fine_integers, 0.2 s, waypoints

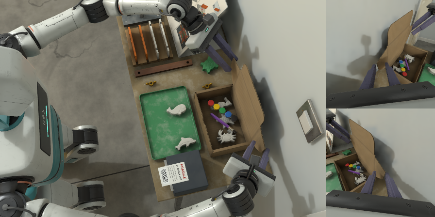R 755 -176 947, 50 58 -64, 75 -66 -1, 34. L 737 122 947, 57 -51 -64, -66 -75 0, 34. Base. Camera 439 -408 2033, 5 35 -93, 99 -17 -1
75473,-17586,94667,-23340,-10546,-10872,3440,73688,12240,94709,24364,-9188,11320,3383,0,0,0

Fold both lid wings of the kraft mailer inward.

76065,-16468,93866,-23355,-10535,-10914,3440,74321,11212,93909,24428,-9090,11350,3383,0,-6,-3
